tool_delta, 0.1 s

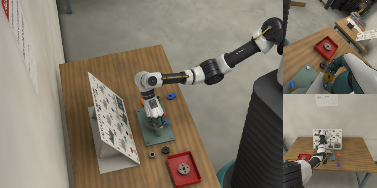R 1 1437 1109, 0 100 0, 40 0 -92, 18, tips 15 31 124, 25 64 125, 7 63 125, -10 43 56, -22 42 51. Base. Camera 1562, -4 74 67, 100 5 0

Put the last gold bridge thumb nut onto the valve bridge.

R500500509500500500485t503528488i497484494m499487494r500499500l501499500 B500500500
